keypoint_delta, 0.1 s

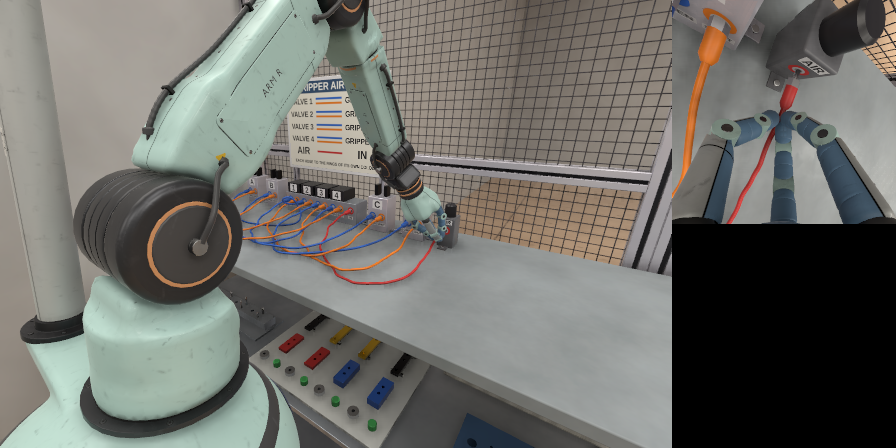R 256 308 751, 53 82 20, 68 -28 -67, 1, tips 0 -15 148, 6 1 149, -4 1 148. Base. Camera 366, -1 34 94, 100 2 0

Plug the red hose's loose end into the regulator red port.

R500499501494503507507498494t500515493i477489485m520489486 B500500500
